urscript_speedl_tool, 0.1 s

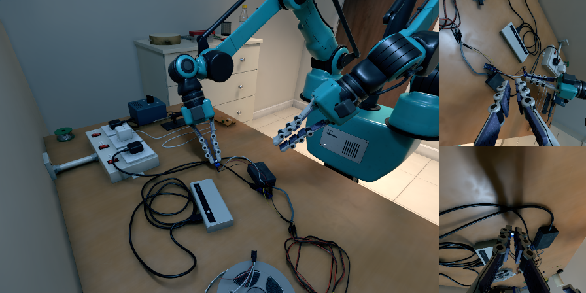R -11 382 561, 34 89 -32, 94 -30 15, 7. L 154 277 471, -65 76 8, -75 -65 10, 12. Camera 429, 1 53 85, 100 -1 0

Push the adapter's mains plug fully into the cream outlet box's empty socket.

speedl(in_tool([0.017, 0.002, 0.001, 0.47, 0.08, -0.46]), a=5) # right
rq_move(240) # right
speedl(in_tool([0.021, -0.037, -0.031, 0.17, -0.08, 0.04]), a=5) # left
rq_move(229) # left
